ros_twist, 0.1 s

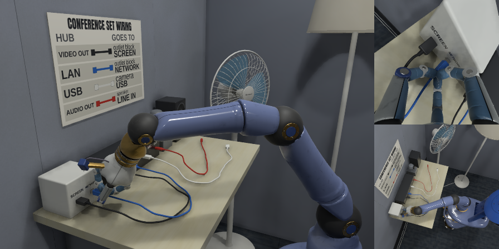R 640 279 40, 58 -3 -81, 31 -92 25, 1, tips 0 -8 133, 6 4 130, -8 7 134. Base. Camera 156 792 441, 40 -87 -30, -91 -42 0

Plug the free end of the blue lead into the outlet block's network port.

twist: {linear: {x: 0.025, y: 0.007, z: 0.001}, angular: {x: 0.00, y: 0.00, z: 0.00}}
gripper: {position: 0.000}
thumb: {thumb_x: 0.000, thumb_y: 0.000, thumb_z: 0.000}
index: {index_x: 0.000, index_y: 0.000, index_z: 0.000}
middle: {middle_x: 0.000, middle_y: 0.000, middle_z: 0.000}
cmd_vel: {linear: {x: 0.000, y: 0.000}, angular: {z: 0.00}}
